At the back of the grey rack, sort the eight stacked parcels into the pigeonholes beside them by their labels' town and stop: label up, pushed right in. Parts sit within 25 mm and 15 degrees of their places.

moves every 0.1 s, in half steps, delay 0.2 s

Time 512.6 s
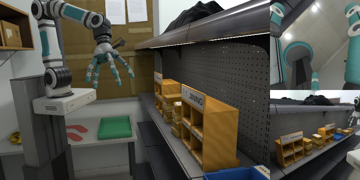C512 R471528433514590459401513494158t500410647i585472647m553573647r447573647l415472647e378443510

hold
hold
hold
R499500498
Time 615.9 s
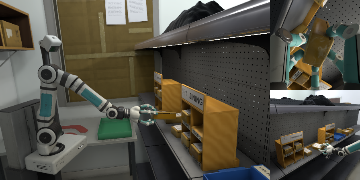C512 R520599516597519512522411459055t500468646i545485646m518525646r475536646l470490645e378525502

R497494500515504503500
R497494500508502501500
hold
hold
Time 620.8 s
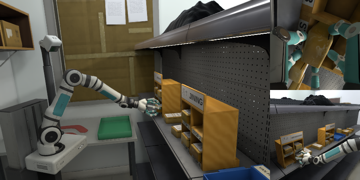C512 R532609580594533512534424444080t500454646i555483646m526536646r469543646l458486646e400535524

Rt500497501i503499500
Ri500500501r499501500l497499500
R493498498i499501500r501499500l501500500
R487498497i498501500r501498500
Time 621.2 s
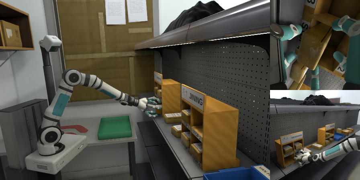C512 R532609580593536512536425445093t500448647i559481646m530542647r466547646l449483646e400535524

R476498496498500501500i497501500r502498500
R469498494i497501500r502497500
R469492494502500496500i497501500
R472484494502500490500i497501500r502497500
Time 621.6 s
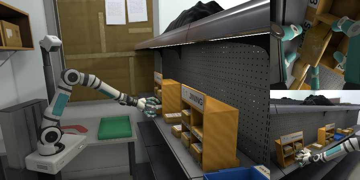C512 R528609579592536512536424446091t500448647i556482647m530542647r467545646l450484646e397533523

R481474495502500480500i497501500
R490466498503500472500i497501500
R499470498504500471500i497501500r501499500
R506476501504500473500i497501500
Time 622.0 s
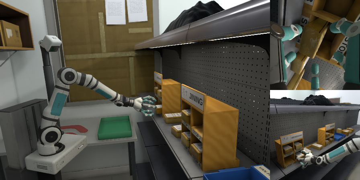C512 R524604579596523512526421444089t500448647i553483647m530542647r469543646l450484646e394532522

R517486502503500479500i497501500
R525496503502500483500
R527502501501500486500
R521500501503500487500
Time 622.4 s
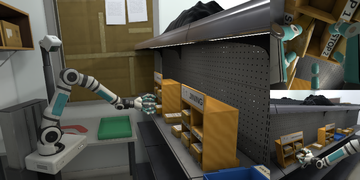C512 R528600579599507513513419442088t500448647i550484647m530542647r469543646l450484646e399535525

R516498500502500490500
R507498499501500494500
R502498499
hold
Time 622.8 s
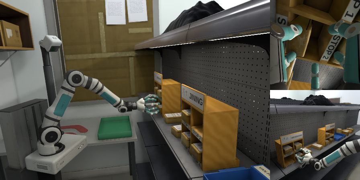C512 R532601580599500513508419441088t500448647i550484647m530542647r469543646l450484646e403537527

hold
R493496498t500498500i501499500m501501500r499501500l499500500
R486494496t500495500i504498500m503504500r497504500l495499500
R475490492498500501500t500494500i505498500m504505500
R466488484496500501500l495499500
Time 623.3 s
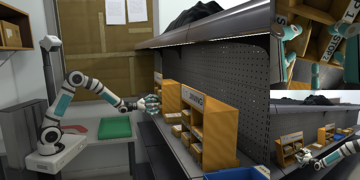C512 R531600580599500513508419442090t500447647i550484647m531542647r469543646l450484646e402537526

R467488470489498506500
R476490455480496514500r499501500
R488490435471492521500
R498492419463488525500
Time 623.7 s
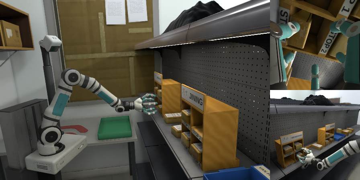C512 R526599575599505514511416447099t500442647i554482647m534547647r467546646l445482646e395532521

R508492406455484527500
R517494398449480529500
R523494393449478529500
R528496392449476529500
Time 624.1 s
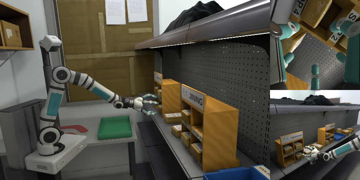C512 R527598555593531519534408481100t500442647i555482647m534547647r466547646l445482646e386528510

R529498396455476527500
R529500403461478522500
R529504403462476520500
R531506392459472523500
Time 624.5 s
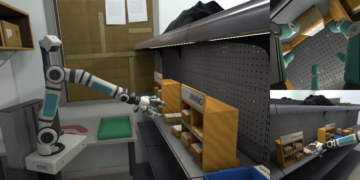C512 R533598533581555520551416520100t500442647i555482647m534547647r466547646l445482646e388528505

R533506385458470527500
R529508391461470525500
R523510401467472522500
R517512419472476520500
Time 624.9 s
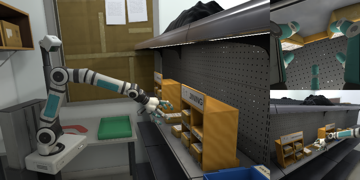C512 R539600512567572517556435551100t500442647i555482647m534547647r466547646l445482646e399531501

R514514435478482518500
R510514453487488513500
R505510468492492509500
R500504482495494504500
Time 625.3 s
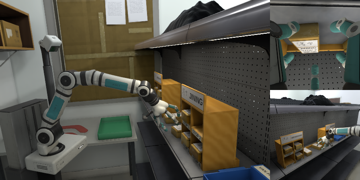C512 R543604496554583513554454570100t500442647i555482647m534547647r466547646l445482646e410537497

R500502490498498501500
hold
hold
R497498500500500500500
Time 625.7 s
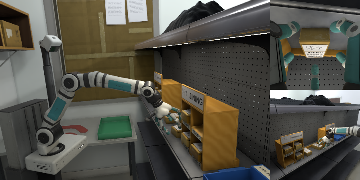C512 R544605492550586513553458574100t500442647i555482647m534547647r466547646l445482646e412538496

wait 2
R500504500
R504512502t500502500i498501500m499499500r501498500l502500500
R510520502t500505500i495502500m497496500r503495500l506501500
R514528504t500509500i492503500m495493500r505493500l509503500
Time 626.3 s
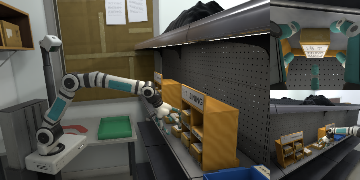C512 R544606493550586513553458574100t500442647i555482647m534547647r466547646l445482646e413538496

R515530503t500511500i490503500m493491500r507491500l510503500
R515526503t500511500i489504500m493490500r507491500l511504500
R508518501t500511500i488504500m493490500r507490500l511504500
R504510499t500511500i488504500m500500499r507490500l500500501
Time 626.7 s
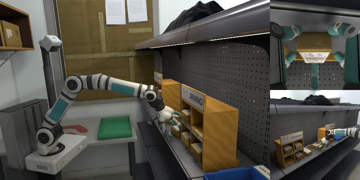C512 R548613494550586513553458574077t500454647i544486647m528538647r473538647l455485646e417541496

Rt500501499i499500499m498498499r501499499l501501499
Rt500501498i498501498m494494498r503495498l506503498
R497508500t500501498i497501498m493492498r505494497l509504498
Rt500503499
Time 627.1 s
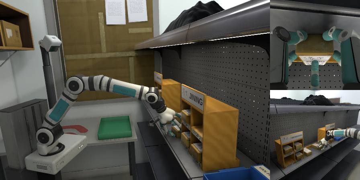C512 R549614494551585513553457573070t500461646i536488646m528537647r475535647l456485647e417542496

hold
R496506498t500502500i498501499m493493498r505493498l509504498
Rt500502500i497501499m492492498r506492498l510505498
Rt500502499i496501499m491491497r506491498l511505497
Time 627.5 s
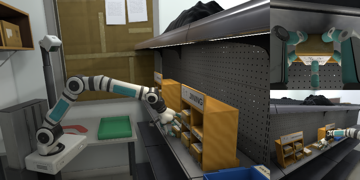C512 R549614494551585513553457573063t500466644i532489644m528535646r476532645l458484646e417542496

Rt500503499i496501499m490490497r507491497l512506497
Rm490490497r507491497l513506497
Ri496502499
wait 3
R493502498
R490496498
R485484497i495502498m489489496r506492498l513507496
R476470499501500504500t500502500i495502498m489488496r507492498l514507496
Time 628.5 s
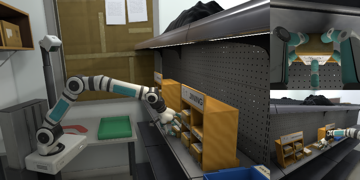C512 R549613494551585513553457573061t500467644i531489644m528534647r477530644l458484647e417542496

R461460503505500506500t500502499i494503497m488488495l515508495
R447458505509502508500i494503498r505494498
R431454497511502507500
R419446486511500507500
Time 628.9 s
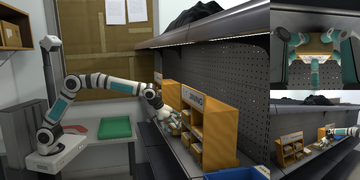C512 R540606495547587516556457571058t500468644i531489644m528534647r479528644l458483646e411538496

R417440468507498505500
R420438449501496504500m489488495r504495498
R424442433497496503500
R431450419494496502500
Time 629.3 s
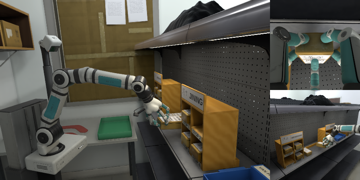C512 R524595489544588520556456570058t500468644i531489644m528534647r479528644l458483646e397531495

R438458409493494501500m489487495r503496499
R444466401491496502500
R452474394
R462480391497500500500
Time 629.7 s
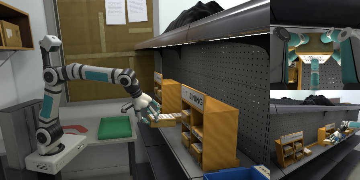C512 R511586470542589517554460574058t500468644i531489644m528534647r480527644l458483646e388528493

R481486389499504496500l515508495
R498486388500510490500
R520480395500514484500
R536474406502516480500
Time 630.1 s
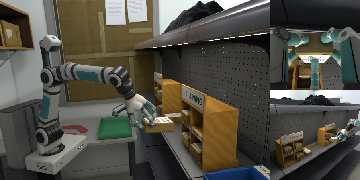C512 R508582443547587514556458572058t500468644i531488644m528534647r480527644l458483646e390529487

R546470424501514479500l516507495
R547468441499512480500
R539472460499510486500
R530478473498506491500
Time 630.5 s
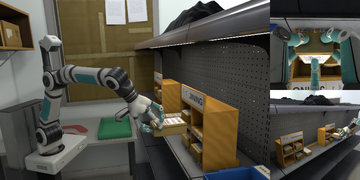C512 R517577429558581510556451567058t500468644i531488644m528533647r480527644l459483646e396533480

R517488486l515508495
R506494495497500497500
R500496500
hold
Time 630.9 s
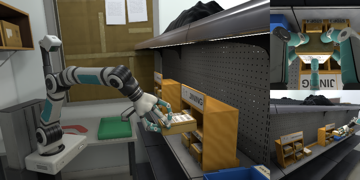C512 R522574425562578508556450566058t500468644i531488644m528533647r480527644l459483646e400535477

R497498500
Rm490487494r502496499
hold
R504498502500500500500
R514500504500498503500
R531502506
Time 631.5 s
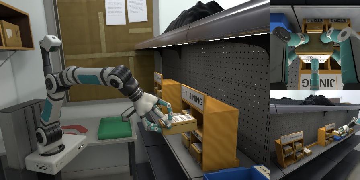C512 R522574425562578508556450566057t500467644i531488644m528533647r480527644l459483646e400535477

R545506507
R553506508502500496500
R556506508502500493500
R553506508499500493500
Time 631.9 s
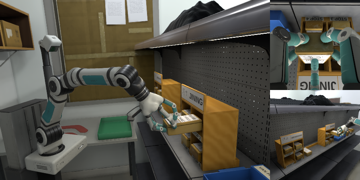C512 R530575426561579508556450567057t500467644i531488644m528533647r480527644l459483646e408540475

R548506508499500493500l516507495
R538506505
R529508504t500501500i495503499m492490496r501497500l512506497
R518506503i498501500m497497499r501499500l504502499
